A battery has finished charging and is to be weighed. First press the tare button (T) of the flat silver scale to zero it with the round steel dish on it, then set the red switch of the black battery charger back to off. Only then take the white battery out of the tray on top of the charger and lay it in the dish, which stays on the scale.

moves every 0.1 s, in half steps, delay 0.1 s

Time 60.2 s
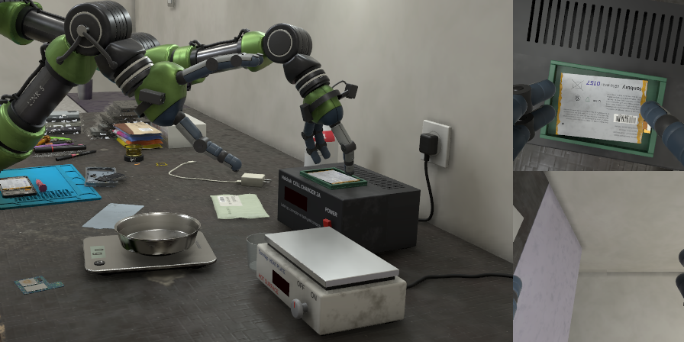C514 R495539494596517476516401495126t500425645i512574647m488574647e381567529 L538577581526594523550507414071t500545646i512456647m488456647e435533618

L497516503
L497516503
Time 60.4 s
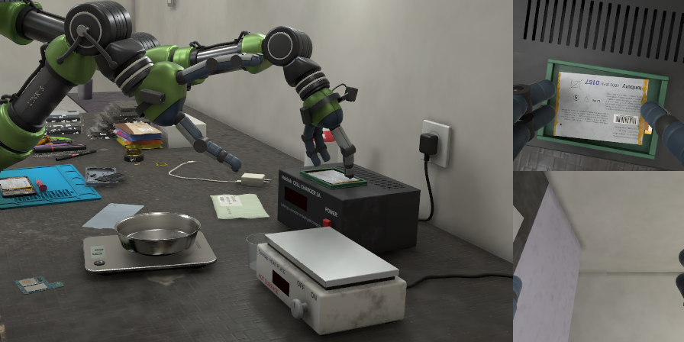C514 R495539494596517476516401495126t500425645i512574647m488574647e381567529 L538578581526594523549508413071t500545646i512456647m488456647e436533619

L497512503500500500500
L495510502
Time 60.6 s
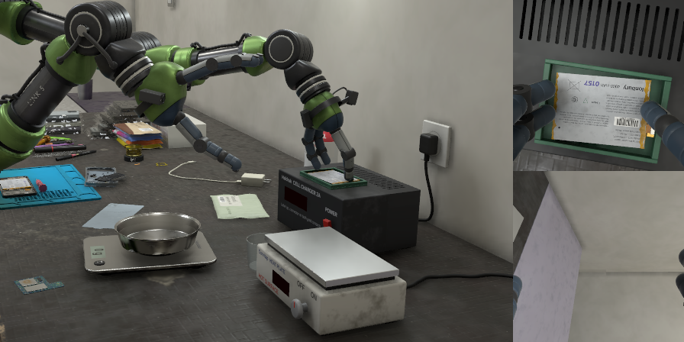C514 R495539494596517476516401495126t500425645i512574647m488574647e381567529 L538580581526594523549507413071t500544646i512456647m488456647e436533619

hold
L495506502t500501500
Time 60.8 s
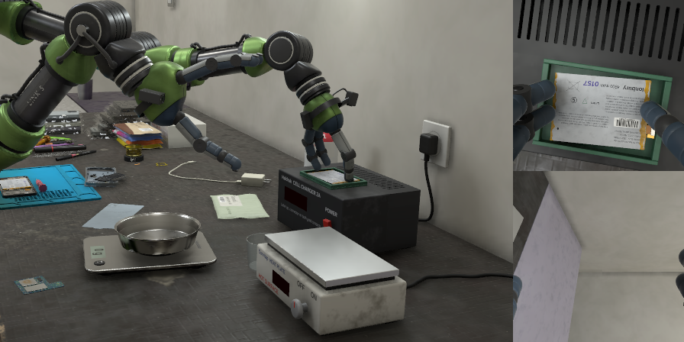C514 R494539494596517476516401495126t500425645i512574647m488574647e381567529 L538580581526594523549507413071t500544646i512456647m488456647e435533619

R500500500 L495506502
hold
Lt500502500
Lt500495500i500505500m500505500
